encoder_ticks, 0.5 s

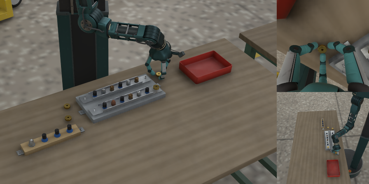R joints -66 1 95 37 -80 112, 157 332 18, 0 0 -100, 67 -74 0, 33, tips 0 -25 153, 21 12 152, -22 12 152. Torso joints 813. Base. Camera 1784 60 1229, -77 9 -63, 8 100 4
1297,2061,3125,2467,1142,3326,33,0,-25,153,21,12,152,-22,12,152,813,0,0,2048

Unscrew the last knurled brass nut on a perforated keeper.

1296,2052,3204,2444,1119,3412,26,0,-23,153,19,11,152,-21,12,152,813,0,0,2048
